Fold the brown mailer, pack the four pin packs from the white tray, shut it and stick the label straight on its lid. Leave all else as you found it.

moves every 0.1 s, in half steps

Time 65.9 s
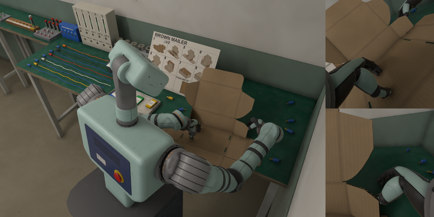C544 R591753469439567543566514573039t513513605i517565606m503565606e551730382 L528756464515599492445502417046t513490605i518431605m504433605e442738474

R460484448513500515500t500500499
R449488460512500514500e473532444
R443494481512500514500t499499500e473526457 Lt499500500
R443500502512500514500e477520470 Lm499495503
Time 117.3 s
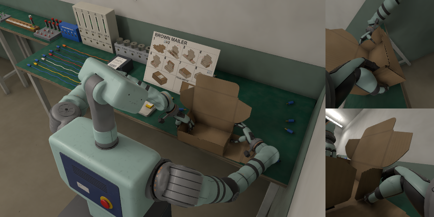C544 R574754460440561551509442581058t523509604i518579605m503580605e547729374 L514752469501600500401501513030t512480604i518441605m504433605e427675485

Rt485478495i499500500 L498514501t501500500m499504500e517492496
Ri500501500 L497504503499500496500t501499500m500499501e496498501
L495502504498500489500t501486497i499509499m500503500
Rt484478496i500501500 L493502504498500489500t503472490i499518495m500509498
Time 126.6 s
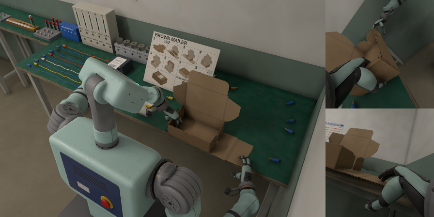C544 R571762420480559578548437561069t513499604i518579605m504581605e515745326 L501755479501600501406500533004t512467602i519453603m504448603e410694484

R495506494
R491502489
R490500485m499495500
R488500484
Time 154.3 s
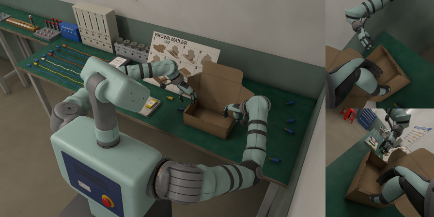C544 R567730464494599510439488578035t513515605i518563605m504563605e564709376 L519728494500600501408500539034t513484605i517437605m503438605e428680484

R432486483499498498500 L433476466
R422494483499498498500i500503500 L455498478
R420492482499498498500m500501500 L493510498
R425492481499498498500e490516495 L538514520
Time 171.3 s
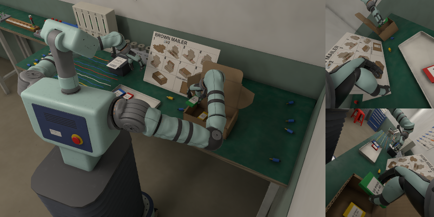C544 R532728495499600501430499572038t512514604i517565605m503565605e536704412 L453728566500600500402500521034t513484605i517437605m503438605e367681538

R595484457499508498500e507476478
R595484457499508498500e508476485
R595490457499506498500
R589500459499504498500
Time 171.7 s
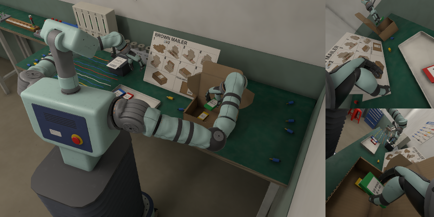C544 R553727486499600500434499575038t512514604i517565605m503565605e537699408 L453728566500600500402500521034t513484605i517437605m503438605e367681538

R559514473
R526524488500502497500
R506516495
R500502497
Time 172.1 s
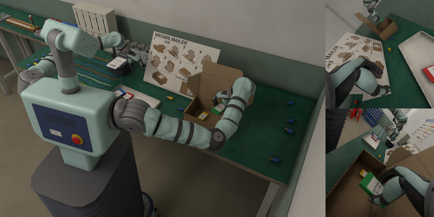C544 R559731483500600500435500576038t512514604i517565605m503565605e537699408 L453728566500600500402500521034t513484605i517437605m503438605e367681538

hold
hold
R496528498
R496562498
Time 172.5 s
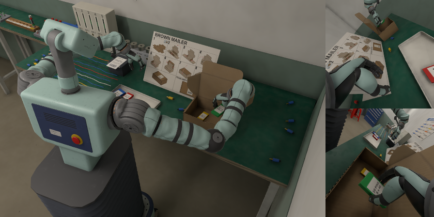C544 R559737483500600500435500576038t512514604i517565605m503565605e536701408 L453728566500600500402500521034t513484605i517437605m503438605e367681538

R497572500
R499568498
R496556498
R496544498
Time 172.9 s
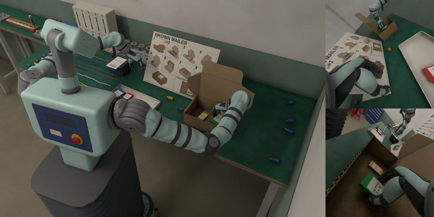C544 R559752483500600500435500576038t512514604i517565605m503565605e533709410 L453728566500600500402500521034t513484605i517437605m503438605e367681538

R496532498
R497520500t501516497i500489498m501494499
R499508498t500505500i500496500m500498500
Rt500499500i500501500m500501500
Rt500499500i500501500
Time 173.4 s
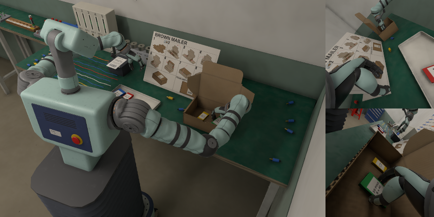C544 R559756483500600500435500576042t512512605i518566605m503566605e531712411 L453728566500600500402500521034t513484605i517437605m503438605e367681538

Rt500499500i500502500m500502500
Rt500498500i500502500m500502500
Rt500494500i500506500m500506500
Rt501495500i500507500m500507500
Ri500506500m500507500
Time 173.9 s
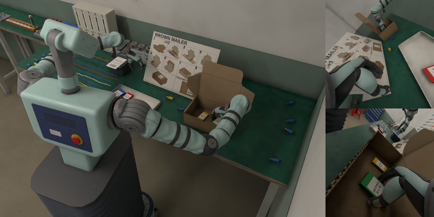C544 R559756483500600500435500576053t512507605i518573605m503572605e531712411 L453728566500600500402500521034t513484605i517437605m503438605e367681538

Ri500501500m500505500
hold
Rm501502500
R497488500i500499500
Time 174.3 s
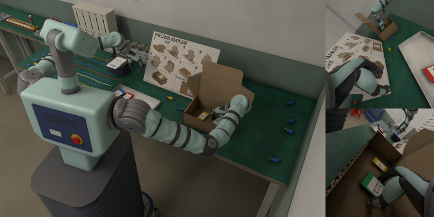C544 R559756483500600500435500576056t513506605i518573605m504576605e531712411 L453728566500600500402500521034t513484605i517437605m503438605e367681538

R497452500m501500500
R496412498m500497500e519466494
R495396497m499496500
R487396498t500501500i500499500m499498500
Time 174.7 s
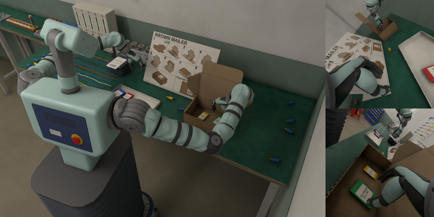C544 R559741483501600500435500576054t513506604i518572605m504574605e535705408 L453728566500600500402500521034t513484605i517437605m503438605e367681538

R460418511t500503500
R432442525t500510500i500494500m500498500
R415462534t500502500i500499500m500499500
R405478537500498503500t500498500m500498500e499510517
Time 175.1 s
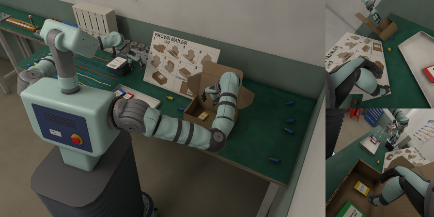C544 R544727489501600500435501576047t513511605i518569605m503572605e537699407 L453728566500600500402500521034t513484605i517437605m503438605e367681538

R401486539500496503500e497516527
R402490540501494502500e496516532
R402492540501494502500e496516538
R402494540501494502500e495518546
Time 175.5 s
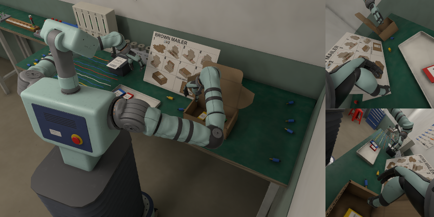C544 R523725498501600499432501573050t513508605i518571605m503571605e537702413 L453728566500600500402500521034t513484605i517437605m503438605e367681538

R402496540501492502500e492518552
R401498541501492502500e489520557
R401498541501494502500e486520563
R401500541501494502500e481522567
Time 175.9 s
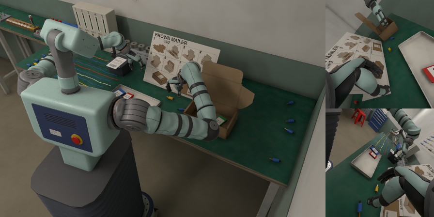C544 R502725508500600499428501569050t513508605i518571605m503571605e535705425 L453728566500600500402500521034t513484605i517437605m503438605e367681538

R402500540501492502500e475522572
R401500541501492502500e471520573
R401504541503494500500e465520576
R401504541503494500500e459520575
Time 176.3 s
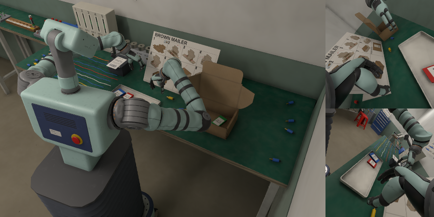C544 R480727517500600500424500565050t513508605i518571605m503571605e529709441 L453728566500600500402500521034t513484605i517437605m503438605e367681538

R401506541501494502500e451520575
R404510542501494502500e445518571
R405516540501492502500e442520567
R406522542503492500500e435520562
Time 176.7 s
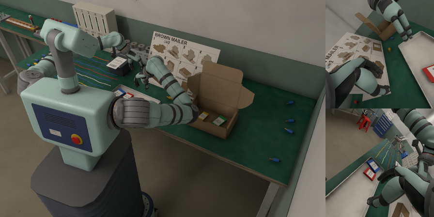C544 R462729526500600499421500562050t513508605i518571605m503571605e518713456 L453728566500600500402500521034t513484605i517437605m503438605e367681538

R408528543502494499500e430520556
R411532541500494500500
R425532533503494500500
R441528527
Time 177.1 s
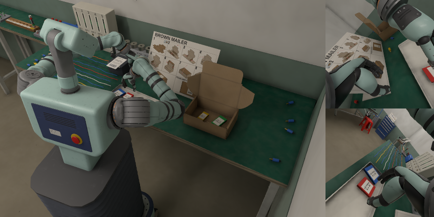C544 R443737536500600499418501558050t513508605i518571605m503571605e504716467 L453728566500600500402500521034t513484605i517437605m503438605e367681538

R459520520
R472512511
R486506505
hold
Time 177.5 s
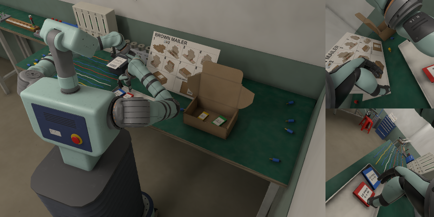C544 R438740538500600500418500558050t513508605i518571605m503571605e499717470 L453728566500600500402500521034t513484605i517437605m503438605e367681538

hold
hold
R499528498t500499500i500501500m500501500
R497556500
R496556498
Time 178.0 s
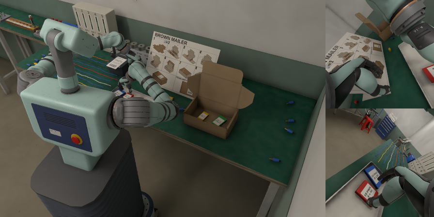C544 R437747538500600500418500558051t513507605i518571605m503572605e497720468 L453728566500600500402500521034t513484605i517437605m503438605e367681538

R497546497
R500532497
R500520497e489514494
hold
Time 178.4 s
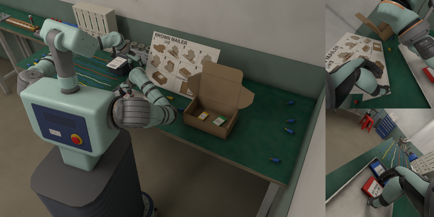C544 R437754538500600501418499558051t512507605i518571605m503569604e495724466 L453728566500600500402500521034t513484605i517437605m503438605e367681538

R502508499t500505500i500495500m500496501
Rt500511500i500489500m500490501
Rt500512500i500488500m500491501
Rt500502500i500500499m500501501
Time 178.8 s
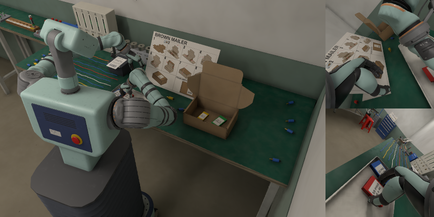C544 R437755538500600501418499558040t513511605i518564606m503563605e495724465 L453728566500600500402500521034t513484605i517437605m503438605e367681538

Rt501511498i500498499m500500499
Rt501519496i500493498m500497498
Rt501520496i500490498
Rt501521496i499487498m500491499
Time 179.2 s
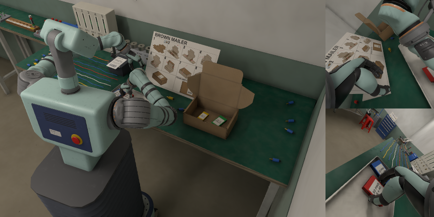C544 R437755538500600501418499558039t513513604i518565605m503565604e495724465 L453728566500600500402500521034t513484605i517437605m503438605e367681538

hold
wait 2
R499454498
R505414496
R529412485
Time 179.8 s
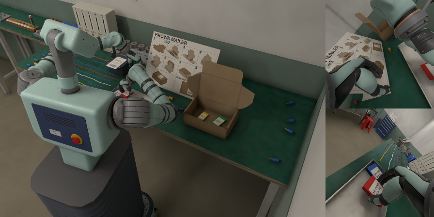C544 R438746538500600501418500558039t513513605i517564605m503564605e497721468 L453728566500600500402500521034t513484605i517437605m503438605e367681538

R557430474
R578452464498502501500
R589470459498504501500e561492455
R595480457e559494446
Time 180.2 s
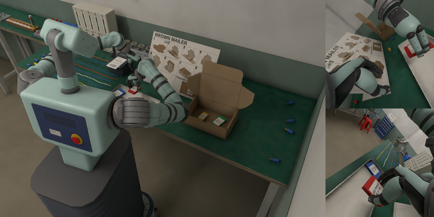C544 R453736531499600501419499559039t513513605i517564605m503564606e510717461 L453728566500600500402500521034t513484605i517437605m503438605e367681538

R596482458499502498500e559488443
R595484460499504498500e555484441
R594484458e551484440
R594484458500502500500e547482441
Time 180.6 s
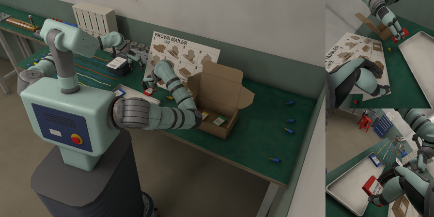C544 R474733522500600501421499561039t513513605i517564605m503564606e523714448 L453728566500600500402500521034t513484605i517437605m503438605e367681538

R595484457499502498500e542478439
R595482457497502500500e538476440
R594482458499504498500e532476443
R594484458499504498500t500521495i500488498m501491497
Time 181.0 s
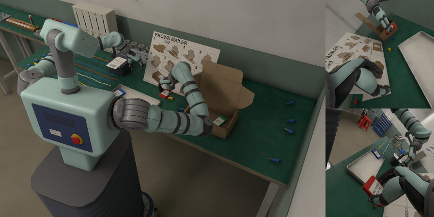C544 R495731513500600501422499563039t513513605i517564605m503564606e531710433 L453728566500600500402500521034t513484605i517437605m503438605e367681538

R594482458
R594482458500502500500
R594484458500504500500
R594484458499504498500e512478463
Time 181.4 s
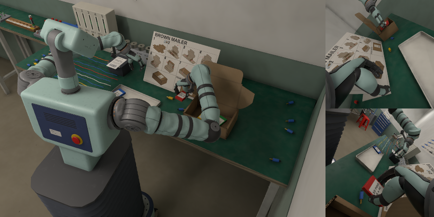C544 R517728504499600501424499565038t512513604i517564605m504564605e536703421 L453728566500600500402500521034t513484605i517437605m503438605e367681538

R594484458e509480468
R592490460499502498500e509480474
R586498462
R556514473
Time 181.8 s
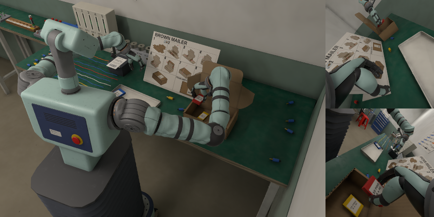C544 R537727495499600500425499566038t512513604i517564605m504564605e538699414 L453728566500600500402500521034t513484605i517437605m503438605e367681538

R525524486
R506516495
hold
hold
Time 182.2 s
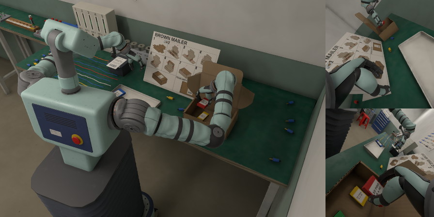C544 R540731494499600500425500566038t512513604i517564605m504564605e537701413 L453728566500600500402500521034t513484605i517437605m503438605e367681538

hold
hold
hold
R497538500
R497580500
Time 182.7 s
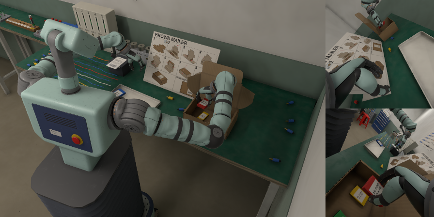C544 R541735494500600500425500566038t512513604i517564605m504564605e536703413 L453728566500600500402500521034t513484605i517437605m503438605e367681538

R497580497
R497564497
R496544498
R496526498t501516498i500491499m500493498
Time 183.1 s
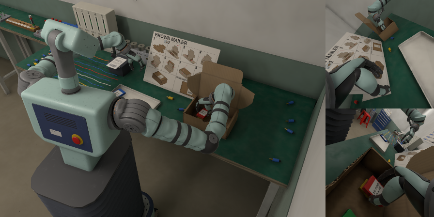C544 R540750494499600500425500566038t512513604i517564605m504564605e532711414 L453728566500600500402500521034t513484605i517437605m503438605e367681538

R496510498t500505500i500497500m500498500
Rt500499500i500501500m500501500
R499496498t500499500
Rt500499500i500502500m500502500
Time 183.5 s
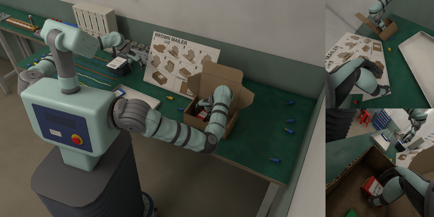C544 R540752494500600500425500566042t512511605i518565605m504565605e532712414 L453728566500600500402500521034t513484605i517437605m503438605e367681538

Rt500498500i500502500m500502500
Rt500495500i500506500m500506500
Rt500496500i500505500
Rt501498500
